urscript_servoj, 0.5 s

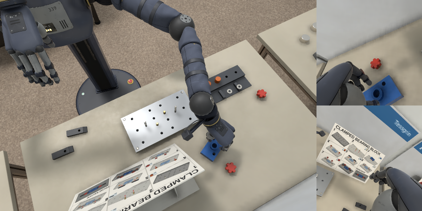R joints 131 10 -84 94 -85 97 -96, 438 54 403, 0 0 -100, 100 0 0, 96, tips 15 -12 123, 21 106 124, 4 106 125, -13 107 122, -28 104 102. L joints 71 48 -66 62 46 -67 53, 694 472 59, 0 0 -100, -80 -60 0, 20, tips 15 -23 126, 16 -73 127, 6 -43 81, -10 -40 66, -21 -39 60. Torso joints 680. Base. Camera 826 253 825, -41 6 -91, 26 96 -5
servoj([2.2879, 0.1824, -1.4591, 1.6450, -1.4909, 1.6897, -1.6704]) # right
rq_move(0) # right
set_thumb([0.015, -0.012, 0.123]) # right
set_index([0.021, 0.106, 0.124]) # right
set_middle([0.004, 0.106, 0.125]) # right
set_ring([-0.013, 0.107, 0.122]) # right
set_little([-0.028, 0.104, 0.102]) # right
servoj([1.2354, 0.8409, -1.1599, 1.0737, 0.8001, -1.1762, 0.9188]) # left
rq_move(201) # left
set_thumb([0.015, -0.023, 0.126]) # left
set_index([0.016, -0.073, 0.127]) # left
set_middle([0.006, -0.043, 0.081]) # left
set_ring([-0.010, -0.040, 0.066]) # left
set_little([-0.021, -0.039, 0.060]) # left
set_torso([0.680])
set_base([0.000, 0.000, 0.0000])

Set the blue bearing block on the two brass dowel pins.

rq_move(0) # left
set_thumb([0.015, 0.012, 0.123]) # left
set_index([0.023, -0.105, 0.125]) # left
set_middle([0.006, -0.105, 0.125]) # left
set_ring([-0.010, -0.040, 0.065]) # left
